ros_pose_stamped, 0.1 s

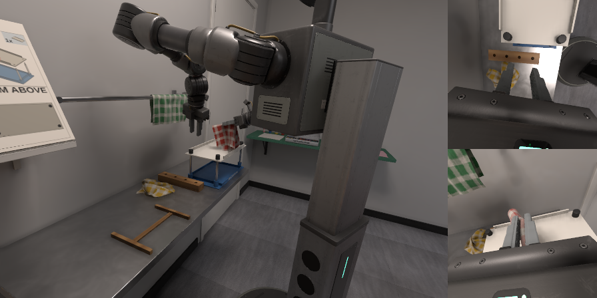R 541 -36 295, 83 47 -32, 48 -88 -3, 10. L 459 191 284, 28 -17 -95, -92 -34 -21, 31. Base. Camera -382 667 487, 76 -58 -28, -59 -81 7
right_pose: {position: {x: 0.5409, y: -0.0361, z: 0.2953}, orientation: {x: -0.788, y: -0.193, z: -0.562, w: 0.158}}
right_gripper: {position: 0.0098}
left_pose: {position: {x: 0.4594, y: 0.1907, z: 0.2836}, orientation: {x: -0.801, y: 0.576, z: -0.165, w: 0.013}}
left_gripper: {position: 0.0306}
base: {forward: 0.0000, left: 0.0000, turn_left: 0.000}

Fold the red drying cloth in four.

right_pose: {position: {x: 0.5336, y: -0.0414, z: 0.2953}, orientation: {x: -0.792, y: -0.161, z: -0.553, w: 0.202}}
right_gripper: {position: 0.0029}
left_pose: {position: {x: 0.4592, y: 0.1905, z: 0.2836}, orientation: {x: -0.801, y: 0.576, z: -0.165, w: 0.013}}
